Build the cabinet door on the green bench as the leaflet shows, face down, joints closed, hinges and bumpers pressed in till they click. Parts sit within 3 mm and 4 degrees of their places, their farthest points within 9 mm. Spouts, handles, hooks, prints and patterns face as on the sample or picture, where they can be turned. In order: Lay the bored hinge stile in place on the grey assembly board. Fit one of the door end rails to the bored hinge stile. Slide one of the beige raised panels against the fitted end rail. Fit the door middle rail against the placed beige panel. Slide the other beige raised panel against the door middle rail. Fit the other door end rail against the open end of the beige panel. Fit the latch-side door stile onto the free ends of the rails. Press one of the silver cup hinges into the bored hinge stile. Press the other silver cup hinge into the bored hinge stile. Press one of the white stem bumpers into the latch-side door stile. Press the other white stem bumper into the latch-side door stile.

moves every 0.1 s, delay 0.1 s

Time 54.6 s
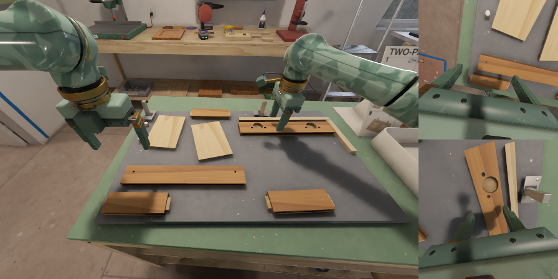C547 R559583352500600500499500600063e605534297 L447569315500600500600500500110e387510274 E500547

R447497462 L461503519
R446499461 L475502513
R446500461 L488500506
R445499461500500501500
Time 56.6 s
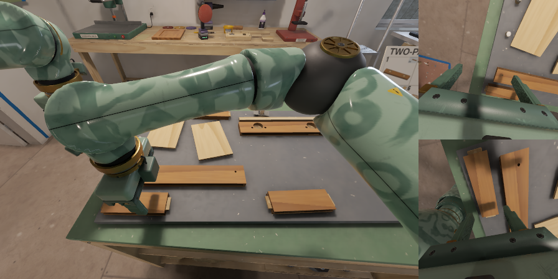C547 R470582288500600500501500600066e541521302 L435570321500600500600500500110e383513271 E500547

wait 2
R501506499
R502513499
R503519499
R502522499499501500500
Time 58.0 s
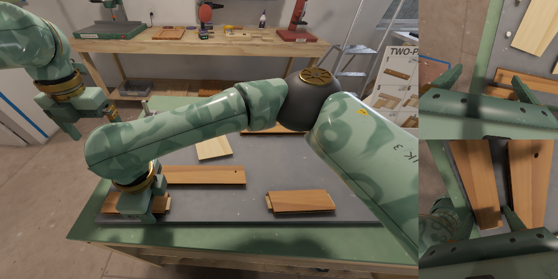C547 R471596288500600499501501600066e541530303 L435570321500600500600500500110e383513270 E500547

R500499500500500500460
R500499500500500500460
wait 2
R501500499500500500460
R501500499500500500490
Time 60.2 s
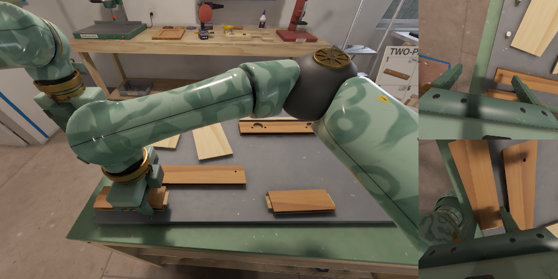C547 R472587288500600499501501600049e542523303 L435570321500600500600500500110e383513271 E500547

hold
R500499499
hold
hold
B500496500
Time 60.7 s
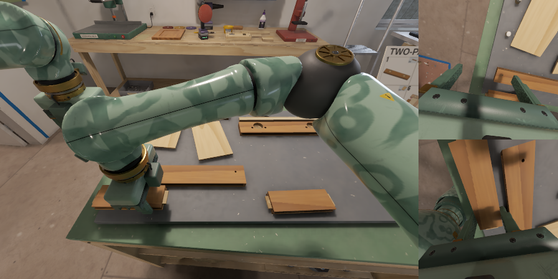C547 R472586288501600499501501600049e542523303 L435570321500600500600500500110e383513270 E500547

B500485500
B499470500
B499456500
B499446500
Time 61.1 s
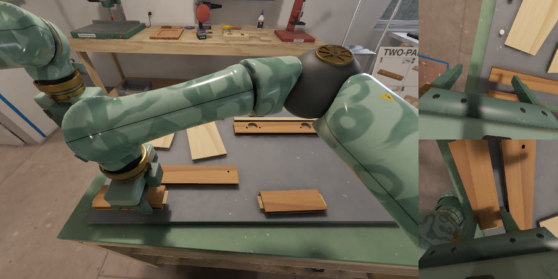C547 R472586288501600499501501600049e542523302 L435570321500600500600500500110e383513270 E500547

B499442500
B499443500
B500449500
B500460500
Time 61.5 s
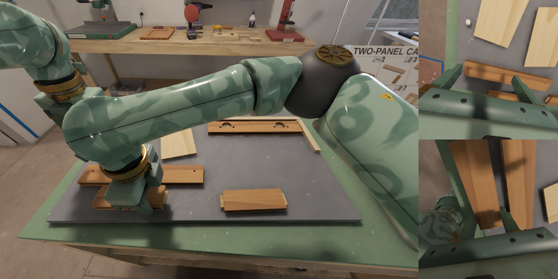C547 R471586288500600499501501600049e541523303 L435569321499600500600501500110e382513271 E500547

B500475500
hold
hold
hold
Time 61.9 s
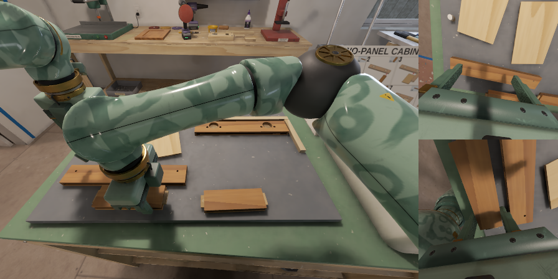C547 R472586288500600499501501600049e542523303 L435570321500600500600500500110e383513271 E500547

hold
hold
hold
hold
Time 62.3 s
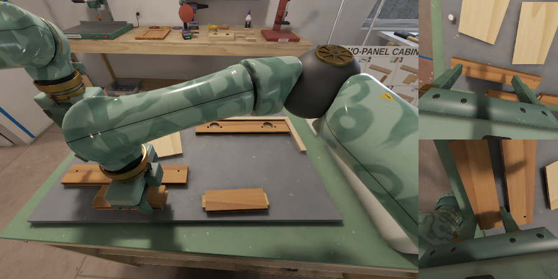C547 R472586288501600499501501600049e542523303 L435569321500600500600500500110e383513270 E500547

hold
hold
R506496501500503500500 L508500502501500500500
R515494504500506500500 L517502506502500499500
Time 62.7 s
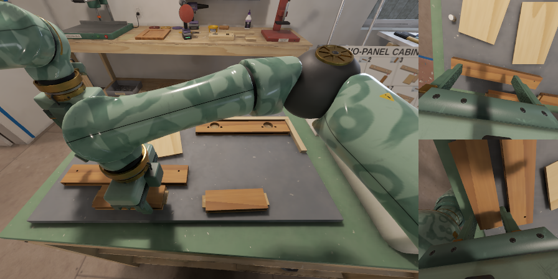C547 R472586288501600499503501600049e543522303 L436570321500600500600500500110e384513271 E500547

R531494510500513500500 L532504511503500498500
R545496514500519500500 L545505516504500497460
R555497518500524500500 L554507519505499496460
R559499519500526500500 L558507520505499496460
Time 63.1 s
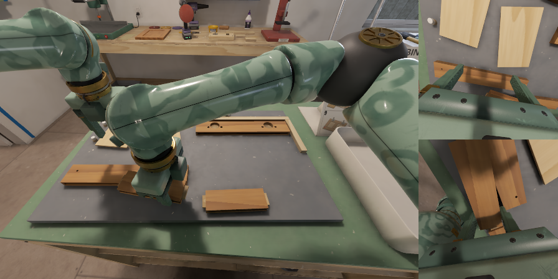C547 R489584294500600500527500596049e559517305 L452572327503600505600497501074e393512281 E500547

R560499519500526500500 L559508520506500495460
R561499519500526500500e561495492 L560507521506500495460
R561499519500526500500e559499488 L559507521506500495465
R561500519499527500500 L560507521506500495500
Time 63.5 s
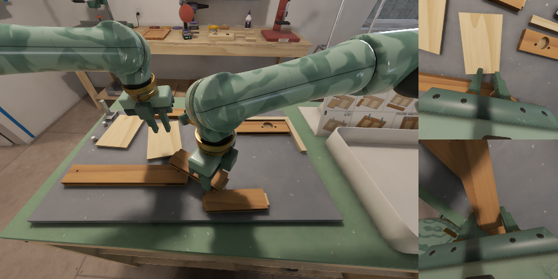C547 R513584302500600500561501580049e585515302 L477575336509599513600491501000e409513294 E500547

R561500519499527499500 L559508521506500495500
R561499519500526499500 L560507522506500495500
R560499519501526499500 L560507521506500495500
R561499519501526500500 L559507521507500496500
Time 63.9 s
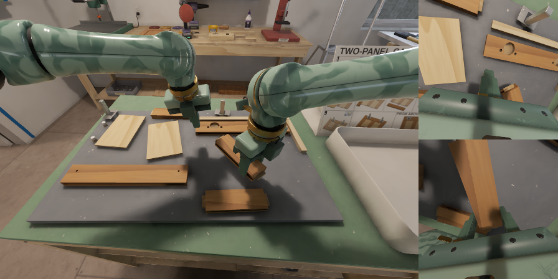C547 R538584310500600499586501551049e607515292 L501579345515597519599484500000e429516302 E500547

R561499520500527500500 L559507521507501496500
R561500519500527499500 L559507521506501495500
R557501518500525499500 L557508521506501495500
R552503516500522499500 L553510520506500495500
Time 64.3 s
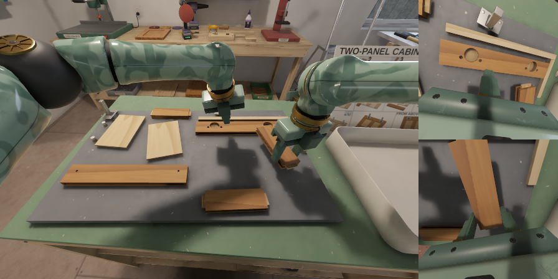C547 R562585318499600499599501516049e623518279 L525582354521594526598479498000e450523305 E500547

R537507512500516499500 L536517513
R521509507501509499500 L517524506503500499500e518515498
R507507503 L503522503e507511500
R501503500 L500514502e502508500
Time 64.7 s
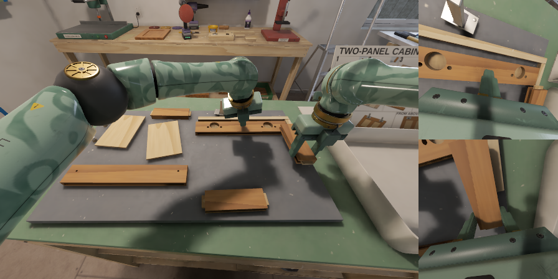C547 R573588322500600499600500501049e627521275 L535591358523593530597477497000e461530305 E500547

R500501499500500500500 L500507505e502505499
L500505510
L500505515
L500506514
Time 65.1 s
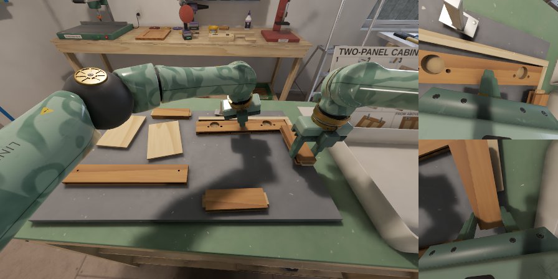C547 R573589322500600499600500501049e627521276 L535591362523592531597477497000e463531305 E500547

L502506508
L505506503
L508505502
L510506501
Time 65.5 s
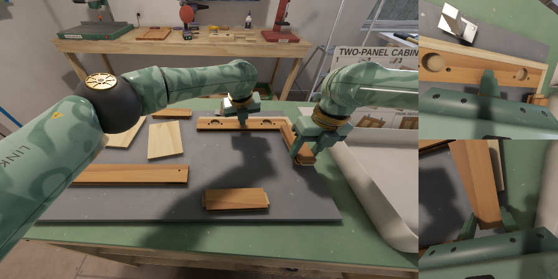C547 R573589322500600499600500501049e628521276 L537591363523593530597477497000e466533304 E500547

L507508501
L502510501
L501512500
L500514500
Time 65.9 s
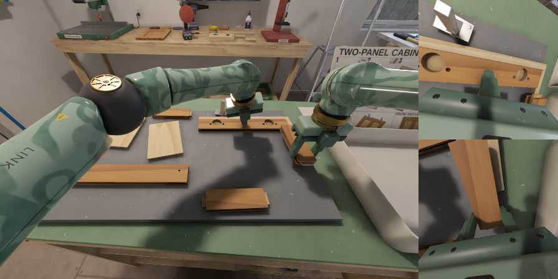C547 R573589322500600499600500501049e627521276 L537591363523592531597477497000e467533304 E500547

L500515500
hold
hold
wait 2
R500500503
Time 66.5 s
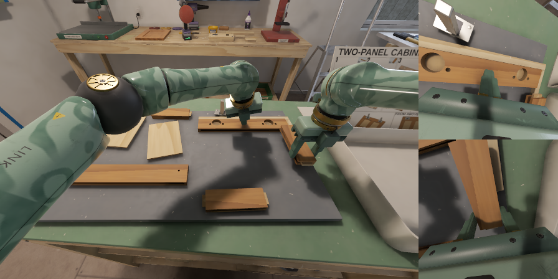C547 R573589322500600499600500501049e627521276 L537591363523592532597476497000e466533305 E500547

R500500504
hold
hold
hold
R499505501
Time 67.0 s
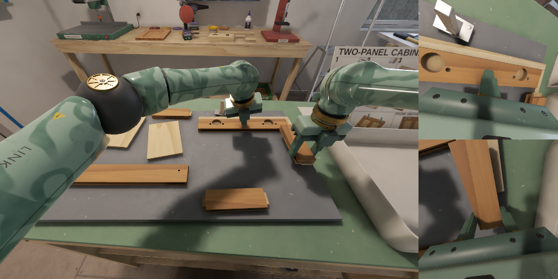C547 R573589322500600499600500501049e627521276 L537591363524592532597476497000e466533305 E500547

R497510501500501500500
R497514501
R498515501
R500514501
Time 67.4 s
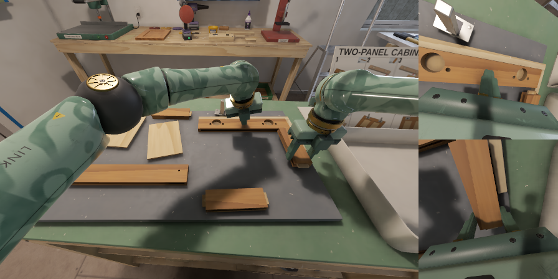C547 R572594322500600499600500500049e626523278 L537591363524592532597476497000e466533305 E500547

R501511502
R502507503
R503503504
R503501506
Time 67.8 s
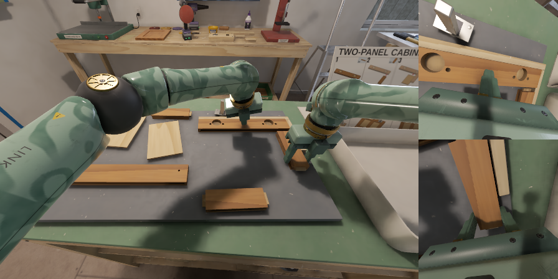C547 R572596323500600499600500500049e627525278 L537591363524592532597476496000e466533305 E500547

R502501509
R501501511501500500500
R501501511502500500500
R501501512503500500500
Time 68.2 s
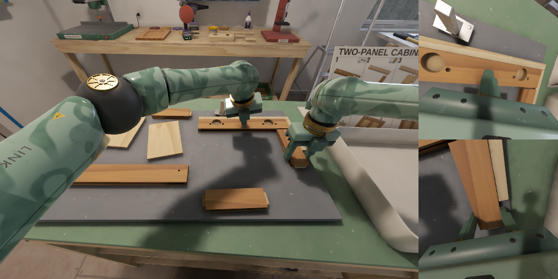C547 R573596325500600499600500500049e626525280 L537591364524592532597476496000e466533305 E500547

R501501513504500500500
R501501512
hold
hold
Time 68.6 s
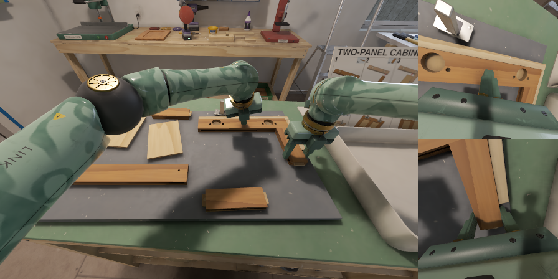C546 R573596327500600500600500500049e625525280 L537591364524592532597476496000e466533305 E500547

R501501512504500500500
R501501514
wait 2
R501501514
hold
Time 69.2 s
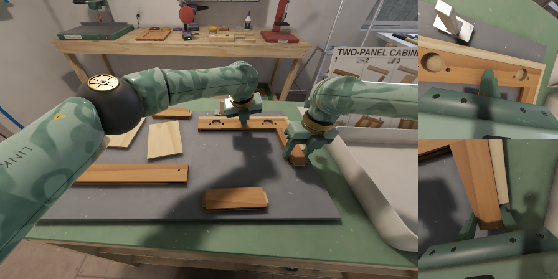C546 R573597327500600501600500500050e625525281 L537591364524591533597476496000e466533305 E500547

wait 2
R501500508502501500500 L500507500
R501500504499500500510 L498497499497500500500
R500500503499500500508 L486481497496499500500
R499499501 L471467494496498500500
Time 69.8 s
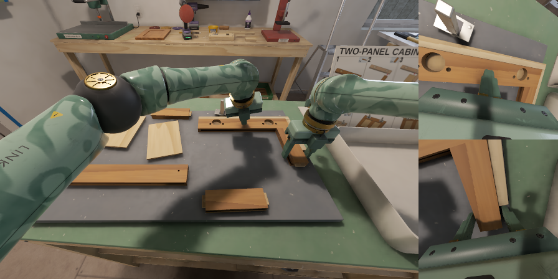C547 R573596326500600499600500500058e625525279 L535588362523593530597476497000e463530304 E500547

R499490498 L454471488495498499500e451474505
R497481498500499500500 L443486485494497499500e440482503
R486470503500493500500 L436497485493496500500e437489499
R473463507500485501500 L434500485492496501500
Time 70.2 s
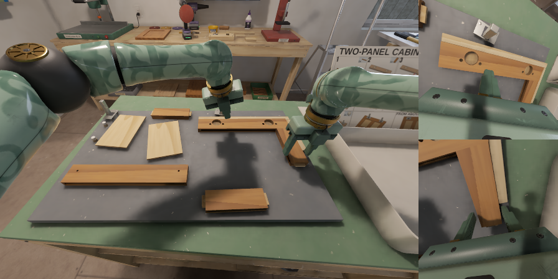C547 R571589327499600499600501504058e624521279 L514581357523594525597475503000e440523305 E500547

R456471511500475502500 L434500484492496500500
R443487513500468503460 L435500484493496500500
R436498516500464503460 L434501485493496501500
R436500517501463503460 L434500485492497501500
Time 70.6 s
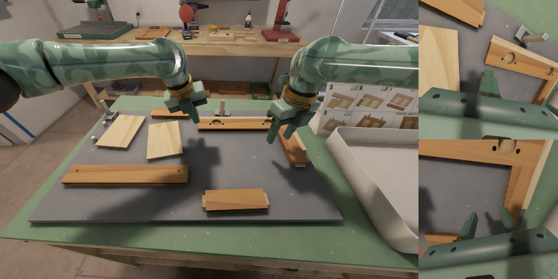C547 R549581333496600499589504545019e610519291 L487581351522596517596476511000e416522300 E500547

R435500516501462504481 L435500484492497501500
R435500516502463504500 L436499484493496500500
R435501516503463504500 L439500485493496501500
R436501516503463504500 L443500486494497501500
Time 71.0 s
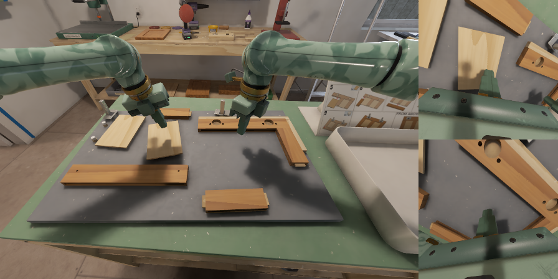C547 R522581339492600497553507584000e589523303 L462581345521597509596477518000e398523290 E500547

R436501516503463505500 L457500489495498501500
R437501517504463505500 L472500492496498500500
R439501516505465505500 L486501496
R444501515505468504500
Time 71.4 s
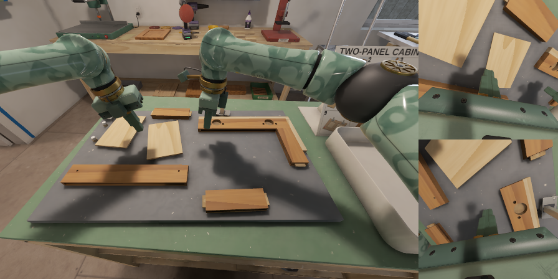C547 R496581346487599496503505600000e563530307 L449581341521598505595478522000e391524283 E500547

R458501511504476503500
R473501507503485502500
R488501504502493501500 L501500499
R496502502
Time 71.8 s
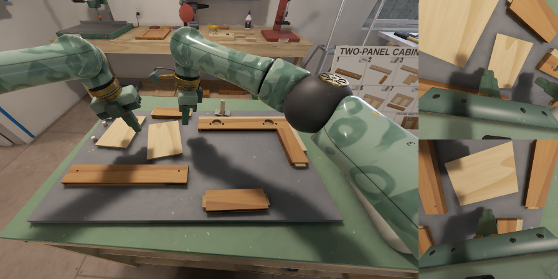C547 R483581349485599495478501597000e546533305 L448582341521598504595479522000e391524284 E500547

hold
hold
hold
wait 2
R501499498
